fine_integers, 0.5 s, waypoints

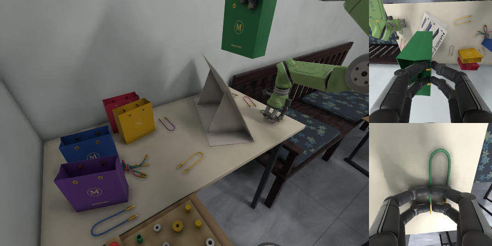R 457 -416 0, -1 -7 -100, -11 -99 8, 0, tips 18 -7 131, 18 6 131, -18 9 130, -18 -9 130. L 515 -138 489, 32 -11 -94, 17 98 -6, 0, tips 18 6 146, 18 -6 146, -18 -6 146, -18 6 146. Base. Camera 178 370 509, 63 -50 -59, -63 -77 -2
45714,-41552,-30,30616,-1705,-162,0,1841,-722,13054,1842,599,13136,-1842,900,13006,-1842,-892,13000,51548,-13785,48915,2263,27925,-1255,0,1843,594,14589,1842,-635,14596,-1842,-628,14588,-1842,601,14569,0,0,0

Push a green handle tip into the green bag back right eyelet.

47042,-44400,9580,30690,-3918,-298,0,1840,786,11953,1842,-1848,11185,-1842,-1362,11372,-1842,1251,11452,49114,-17608,38566,4248,27694,-1402,0,1842,-763,13895,1842,1348,13502,-1842,1370,13491,-1842,-1333,13484,3,-3,0
